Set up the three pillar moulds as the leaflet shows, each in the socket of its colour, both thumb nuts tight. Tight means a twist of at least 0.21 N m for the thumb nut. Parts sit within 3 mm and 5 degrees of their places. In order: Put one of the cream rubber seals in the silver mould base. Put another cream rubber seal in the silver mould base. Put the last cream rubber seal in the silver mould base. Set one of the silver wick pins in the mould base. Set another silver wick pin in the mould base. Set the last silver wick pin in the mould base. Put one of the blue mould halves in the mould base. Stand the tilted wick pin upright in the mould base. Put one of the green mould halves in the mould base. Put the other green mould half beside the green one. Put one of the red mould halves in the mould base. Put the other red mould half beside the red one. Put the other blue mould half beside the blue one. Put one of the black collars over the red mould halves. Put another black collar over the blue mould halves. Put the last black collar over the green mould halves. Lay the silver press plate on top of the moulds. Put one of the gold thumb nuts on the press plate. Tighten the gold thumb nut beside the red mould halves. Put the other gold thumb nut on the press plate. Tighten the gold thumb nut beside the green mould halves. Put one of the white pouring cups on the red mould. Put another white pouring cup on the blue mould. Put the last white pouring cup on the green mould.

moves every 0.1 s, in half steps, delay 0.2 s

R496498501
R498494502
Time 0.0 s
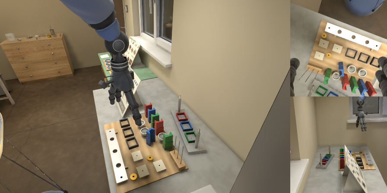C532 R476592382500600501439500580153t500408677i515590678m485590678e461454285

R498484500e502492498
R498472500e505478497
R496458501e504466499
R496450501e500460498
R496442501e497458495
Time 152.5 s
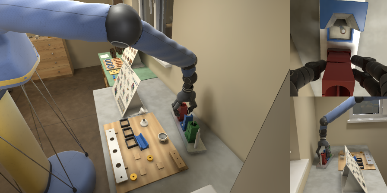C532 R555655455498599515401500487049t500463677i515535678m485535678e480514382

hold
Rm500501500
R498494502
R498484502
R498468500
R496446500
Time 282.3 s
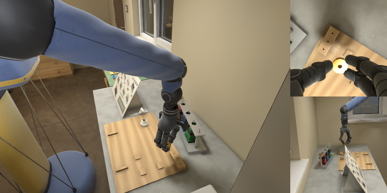C532 R529634381499600500451500413023t500477677i515522678m485522678e455495317

R587456546500420498500
R585462547498422500500e550498587
R583468545498426498500
R569484538500436498500
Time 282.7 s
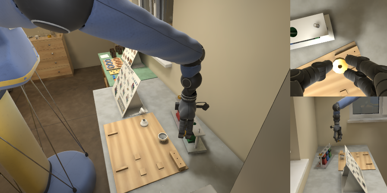C532 R545627390499600500499500400023t500477677i515522678m485522678e465491333

R552494529500450498500
R531506518500468498500
R515510509500484498500
R502508502
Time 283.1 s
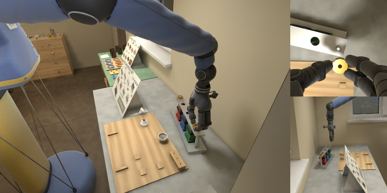C532 R558626396500600500537500407023t500477677i515522678m485522678e471491346

hold
hold
hold
hold
hold
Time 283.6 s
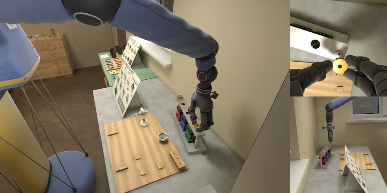C532 R558627396500600500537500407023t500477677i515522678m485522678e472492347

R496496500
hold
R496494500
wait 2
R500498504
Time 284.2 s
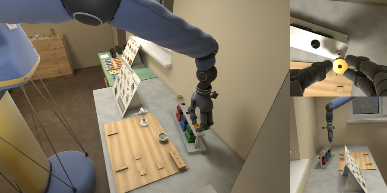C532 R558627396500600500537500407023t500477677i515522678m485522678e472491347

R507500508
R511500509
R513502509
R510504507500500498500
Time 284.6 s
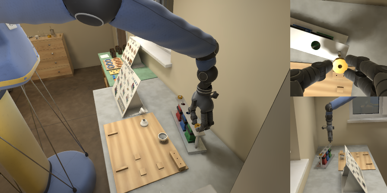C532 R560628397500600500537500407023t500477677i515522678m485522678e473492349

R506504506
R502504504
R498506502
R498506502
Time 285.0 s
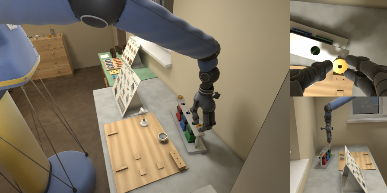C532 R562630398501600500537500407023t500477677i515522678m485522678e474494351

R498504502
R496502502
R496500500
hold
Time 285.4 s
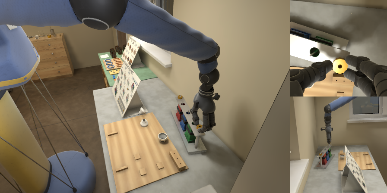C532 R562631398501600500537500407023t500477677i515522678m485522678e474495352

hold
hold
R498500500
R498504500
R496508502
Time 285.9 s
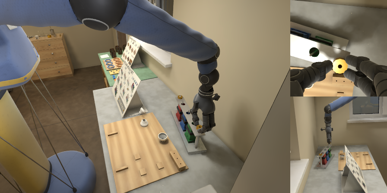C532 R562632398501600500537500407023t500477677i515522678m485522678e474495352

R496508502
R496508500
R498506500
R496504500
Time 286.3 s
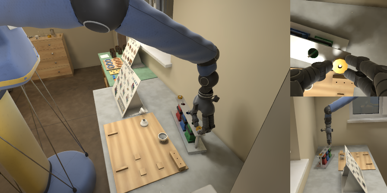C532 R562635398501600500537500407023t500477677i515522678m485522678e474497352

R496502502
hold
hold
R498498502502542500500t500507498m500495499
R498498502502586498500t500509497i500492498m500493498
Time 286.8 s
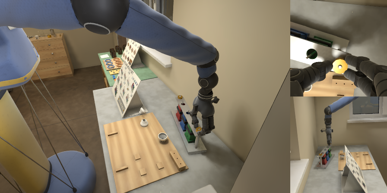C532 R562636398501600500537500407023t500477677i515522678m485522678e474497353

R498498500500608498500t500509497
R498498502500612500500
R498498502502610500500
R498498502502610500500e502534506
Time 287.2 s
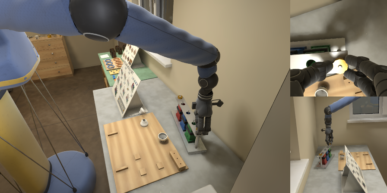C532 R562636398501600500480500402022t500478676i515522678m485521678e473504350

R498498500500610500500
R496498502500606500500
R496498502502606498500
R496498500502606498500
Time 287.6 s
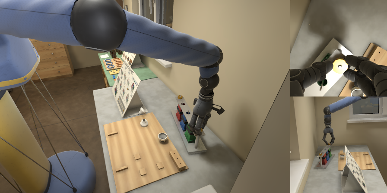C532 R563636398501600500416501446022t500478676i515522678m485521678e472509349

R496496500500604500500
R496498502500604500500
R496498502500604500500
R496496502502606498500e498526504
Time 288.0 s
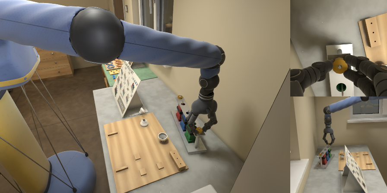C532 R563636398501600500402501518022t500477677i515521678m485521678e471515347

R496498502502606498500
R496496502502604498500
R494498502500604500500
R496498502500606500500
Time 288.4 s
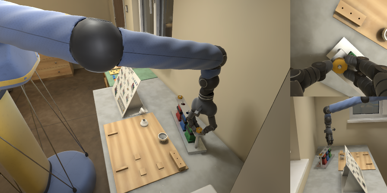C532 R563636397501600500449500586022t500477677i515521678m485521678e470520346

R496498502502604500500
R494496502502604498500e500522506
R494496502500604498500
R494496504500602500500
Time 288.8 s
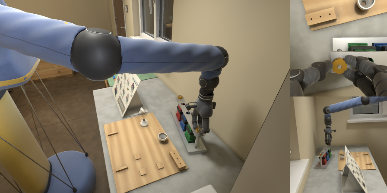C532 R562636397501600501512499599022t500477677i515521678m485520678e469524345

R496496504502600500500
R496496504502600498500
R494496504500600498500e501518510
R494496504500600500500
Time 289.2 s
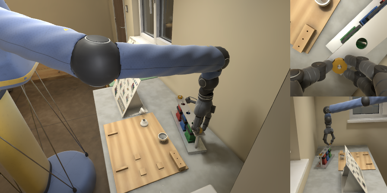C532 R562636397501600501576499565022t500477677i515521678m485520678e468529345

R496496504500600500500
R496496504502600498500
R496496504502600498500
R496498504500594500500t500507497i500495498m500495498e501514516
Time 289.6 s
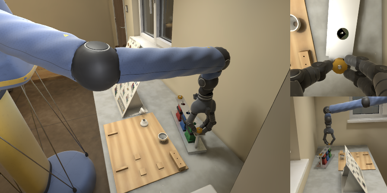C532 R562636398501600500600499498021t500477677i515521678m485521678e467532345

R498498504500562502500t500502499i500498499m500498499
R500498502500526502500t500499500i500501500m500501500e514492523
R500498502t500497500i500502500m500502500
R500496502498490500500t500496500i500503500m500503500e509486515
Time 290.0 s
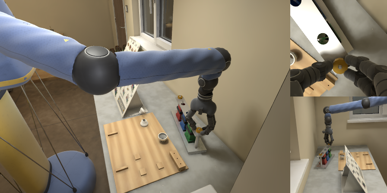C532 R562636398500600501585500447023t500477676i515522678m485522678e467533347

R498498500500456500500t500496500i500504500m500504500
R498494500500422500500t500495500i500506500m500505500
R496494498500402500500
R496494500500396500500
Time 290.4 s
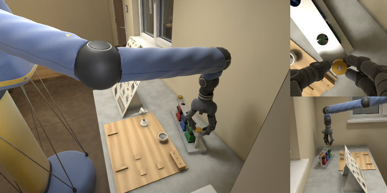C532 R562636398500600500593500464031t500472676i515525678m485526678e468530347

R496498500500396502500i500501500e509482513
R498496502500396502500
R498494502500396500500
R498496500500394500500
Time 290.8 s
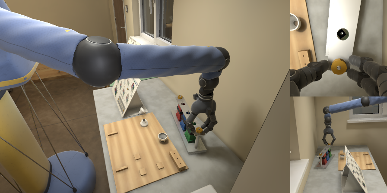C532 R562636398500600500593500537037t500469676i515529678m485529678e469526347

R498494500500396502500
R496496500500396502500e509482515
R496496500500396500500
R498496500500396500500
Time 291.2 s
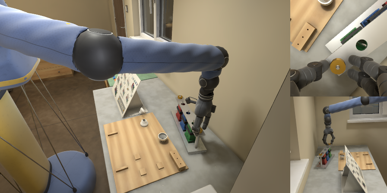C532 R562636398500600500534500594037t500469676i515529678m485529678e470522347

R496496502500396502500
R498494502500396502500
R496496500500396500500e509478513
R496494500502396500500
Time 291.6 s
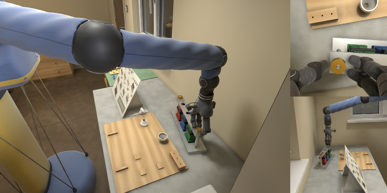C532 R562636398500600500469500595037t500469676i515529678m485529678e471518348

R496496502502396500500
R498496500500396500500
R498496500500396500500
R498496502500394502500
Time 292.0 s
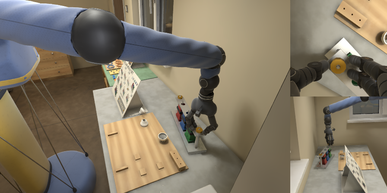C532 R562636398500600500412500548037t500469676i515529678m485529678e472512348

R496496502500396500500e513478521
R496496502500404500500
R496494500500412500500
R498494500500412500500
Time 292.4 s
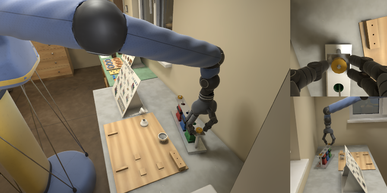C532 R562636398500600500403500475037t500469676i515529678m485529678e473507350

R496496500500402500500
R498494500500394500500
R496496500500392502500
R498496502500392502500t500504500i500496500m500496500
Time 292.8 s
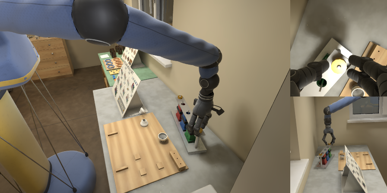C532 R562636398500600500449500414037t500469676i515529678m485529678e474501352

R496496502500390500500i500495500m500495500
R498494500502394500500t500505500i500495500
R496494498500428500500t500505500i500495500m500495500
R496494500500468500500t500499500i500495500m500495500
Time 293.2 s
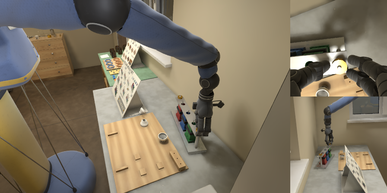C532 R562636398500600500516500401030t500473676i515525678m485525678e475495355

Rt500499500i500495500m500495500
R498498500i500495500m500495500
R498498502500504500500i500495500m500495500
R498496504500536500500t500503499i500499499m500499499
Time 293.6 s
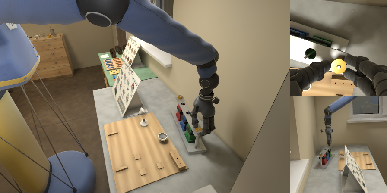C532 R562636398500600500538500408025t500473677i515520678m485520678e475494356

R496496504500578500500t500507498i500497498m500497498
R496498502500604498500t500511497i500495498m500493497
R496496500500610498500t500509497i500494498m500491497
R496496500500610498500i500493498m500490497
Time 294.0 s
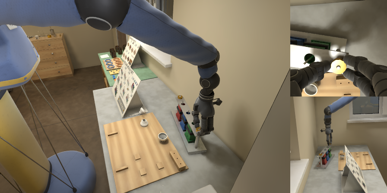C532 R562636398500600500494500400022t500475676i515519678m485521678e474498353

R496496502500610500500
R496496502500610500500
R496496502500608500500
R496496502500606498500e502532504
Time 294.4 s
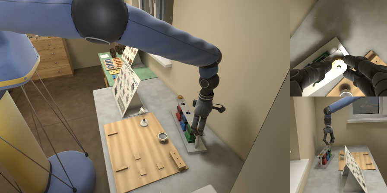C532 R562636398500600500431500428022t500475676i515519678m485520678e473506350

R496496502498604498500
R496496504500604500500
R496496504500604500500
R496496504500604498500
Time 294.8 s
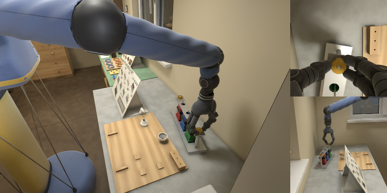C532 R562636398500600500400500495022t500475676i515518678m485519678e472511349

R496496504500604498500
R498496502500604498500e503526510
R498496502500604500500
R498496504500606500500
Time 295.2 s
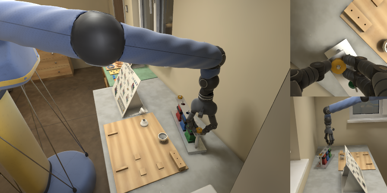C532 R562636398500600500424500565022t500474676i515518678m485519678e471516347

R498496502500606500500
R498496502498604498500
R498496502498604498500
R496496502500604498500e503522512
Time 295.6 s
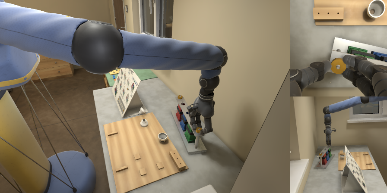C532 R562636398500600500499500600022t500474676i515518678m485519678e470521347

R496496502500606498500
R498496502500606498500
R496496502500604500500
R496494502500604500500
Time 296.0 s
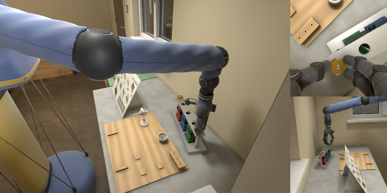C532 R562636398500600500561500579022t500474676i515517678m485519678e469525347

R496496502500604498500e503518512
R496496502500604498500
R496494502500604498500
R496496504500602500500
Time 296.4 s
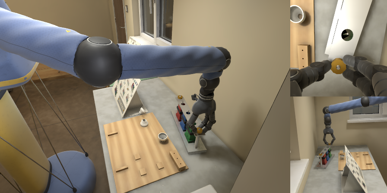C532 R562636398500600500599500516022t500474676i515517678m485519678e468529347

R496496504500592500500t500507498i500497499m500495498
R496496504500558500500t500502500i500499500m500498500e505504516
R496498502500524500500t500499500i500501500m500501500
R496496502500502500500t500497500i500502500m500502500e507490512
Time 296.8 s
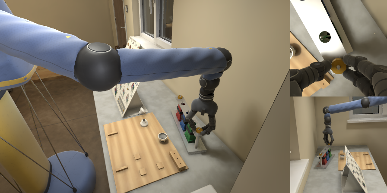C532 R562636398500600500587500450022t500474676i515518678m485520678e468532347

R496498502500486500500t500496500i500503500m500503500e507488510
R496496502500450500500t500495500i500505500m500504500
R496496500500416500500t500497500i500508500m500507499
R498496500500400500500t500499500
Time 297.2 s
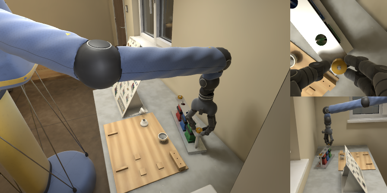C532 R562636398500600500588500453029t500471676i515521678m485523679e469529347

R498496500500396500500t500501500m500504500e509482511
R496494502500394500500m500501500
R496494500500396500500
R498494500500396502500
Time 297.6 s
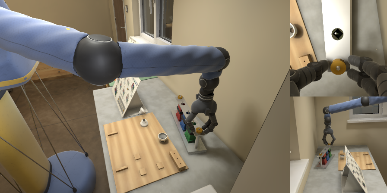C532 R562637398500600500597500523037t500469676i515528678m485529678e469525347

R498496500500396502500
R498496502500396502500e507478516
R496496500500396500500
R496496500500396500500
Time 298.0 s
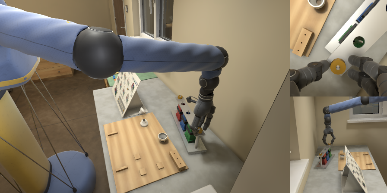C532 R562636398500600500555500583037t500470676i515529678m485529678e470521347

R496496500500396500500
R496496500500396502500
R498494500500396502500e507478518
R498496502500394502500
